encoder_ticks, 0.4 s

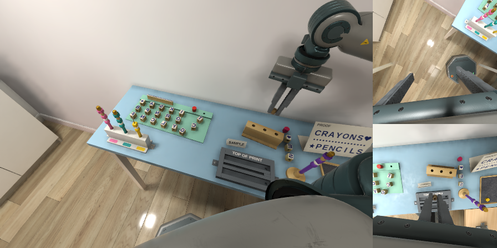R joints 86 88 -71 138 -79 100 -78, 354 -430 261, 0 -1 -100, -77 -63 0, 14. L joints 115 77 -84 118 -70 113 -135, 424 456 390, 0 0 -100, 0 -100 0, 128. Torso joints 842. Base. Camera 123 -26 651, 57 -21 -80, -35 -94 0
3027,3044,1237,3619,1145,3188,1163,14,3352,2925,1092,3387,1250,3339,513,128,842,0,0,2048

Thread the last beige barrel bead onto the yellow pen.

3067,2770,1192,3596,1139,3184,1357,10,3352,2927,1092,3389,1251,3338,513,128,843,0,0,2048
